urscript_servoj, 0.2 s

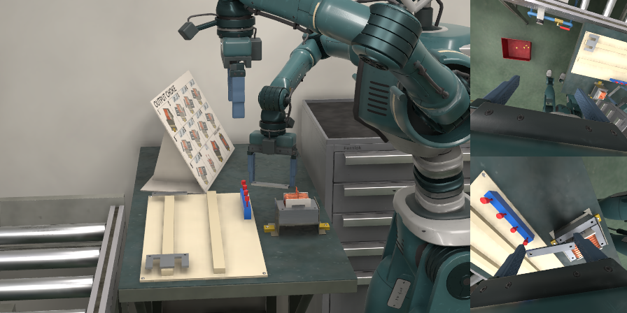R joints 84 75 -111 132 -109 69 -9, 309 -276 107, 2 5 -100, -93 36 0, 95. L joints 135 46 -111 96 -59 100 -133, 430 234 442, 0 0 -100, 0 -100 0, 110. Torso joints 482. Base. Camera 515 1585 788, -6 -95 -31, -100 6 -1
servoj([1.4704, 1.3066, -1.9287, 2.3028, -1.9006, 1.2010, -0.1484]) # right
rq_move(35) # right
servoj([2.3553, 0.7984, -1.9330, 1.6711, -1.0223, 1.7432, -2.3189]) # left
rq_move(0) # left
set_torso([0.482])
set_base([0.000, 0.000, 0.0000])

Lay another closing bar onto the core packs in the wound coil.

servoj([1.4595, 1.3370, -1.9391, 2.3124, -1.9094, 1.1906, -0.3244]) # right
rq_move(57) # right
set_base([0.000, 0.000, -0.0001])
